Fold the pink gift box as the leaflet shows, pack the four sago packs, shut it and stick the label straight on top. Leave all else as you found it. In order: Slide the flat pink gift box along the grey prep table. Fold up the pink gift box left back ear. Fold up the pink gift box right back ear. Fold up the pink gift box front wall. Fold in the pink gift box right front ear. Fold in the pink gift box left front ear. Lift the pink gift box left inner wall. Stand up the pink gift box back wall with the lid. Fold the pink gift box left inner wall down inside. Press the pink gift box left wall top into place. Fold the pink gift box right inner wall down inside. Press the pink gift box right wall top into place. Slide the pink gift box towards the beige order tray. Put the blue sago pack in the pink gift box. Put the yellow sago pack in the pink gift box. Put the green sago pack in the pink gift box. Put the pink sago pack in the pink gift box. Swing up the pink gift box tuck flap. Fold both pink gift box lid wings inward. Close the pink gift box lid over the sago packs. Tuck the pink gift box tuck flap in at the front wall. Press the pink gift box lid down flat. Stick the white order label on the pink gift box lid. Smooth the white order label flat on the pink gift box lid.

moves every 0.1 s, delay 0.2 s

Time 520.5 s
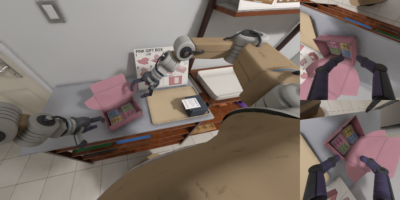C552 R486599342430571492430435530048t500467646i500532647e589540332 L442615301522587545420543457030t500523646i500477647e386540238 E468552

R490489523468511504500t500506499i500491498e480503507 L525502518496500491500
R487490524467510502500t500502500i500497500 L525502519496500491500
R486490524465510502500t500505499i500493499 L526502519497501492500
R487491523465509502500t500500501i500500501 L527502518497501492500
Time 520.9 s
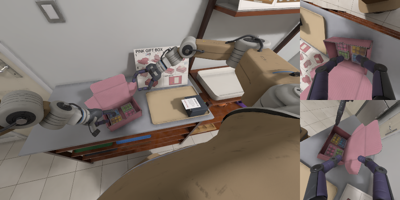C552 R483593353420555475448458574034t500474646i500524646e583542334 L455616311535585539427551454030t500523646i500477647e394544245 E468552

R487491523466509501500t500504499i500495499 L527501518497500492500
R487492521469509501500t500501501i500500501 L524501517497500492500
R491494512481506501500t500503499i500495499 L514500510
R497497502t500499501i500501501
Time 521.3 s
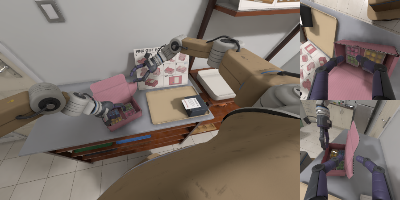C552 R477589363415536462459502591028t500477645i500521646e563545336 L467618320546583533433557452030t500523646i500477647e405547252 E468552

R500498498500501500500t500500501
Rt500499501 L500499498
hold
Ri500501500
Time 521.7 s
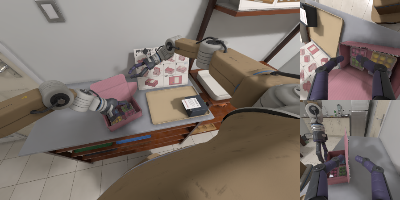C552 R476589364414534461461506592029t500476646i500522647e560545337 L468618321546582533433557452030t500523646i500477647e406547253 E468552

hold
R500498496 L499498498
R499498495 L498498497
hold
